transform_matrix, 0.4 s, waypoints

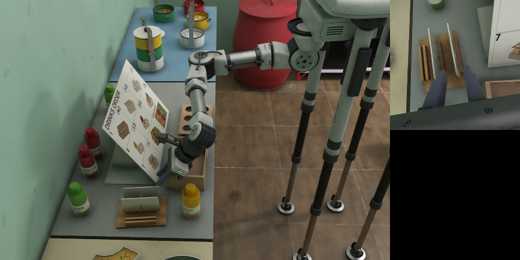R 768 348 116, 63 -1 -78, -3 -100 -1, 28. Base. Camera 687 1226 1065, -3 -76 -65, -100 7 -3
matrix: 0.777 -0.027 0.629 0.768 -0.024 -1.000 -0.013 0.348 0.630 -0.005 -0.777 0.116; gripper: 0.028
base: 0.000 0.000 0.000

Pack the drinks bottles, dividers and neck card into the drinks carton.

matrix: 0.777 -0.026 0.630 0.811 -0.023 -1.000 -0.013 0.348 0.630 -0.005 -0.777 0.063
